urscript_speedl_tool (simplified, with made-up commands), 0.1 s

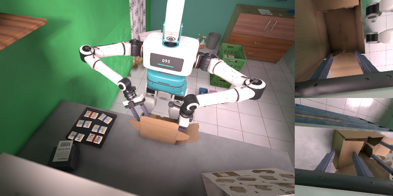R -6 800 514, 45 79 -42, 84 -54 -12, 60. L 193 794 448, -7 100 1, 25 1 97, 77. Base. Camera 878, 1 75 66, 100 -2 0

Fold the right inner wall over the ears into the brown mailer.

right: speedl(in_tool([0.011, -0.009, 0.021, 0.66, -0.35, -0.25]), a=5)
right: rq_move(159)
left: speedl(in_tool([0.000, 0.000, 0.000, 0.00, 0.00, 0.00]), a=5)
left: rq_move(101)
set_base([0.000, 0.000, 0.00])
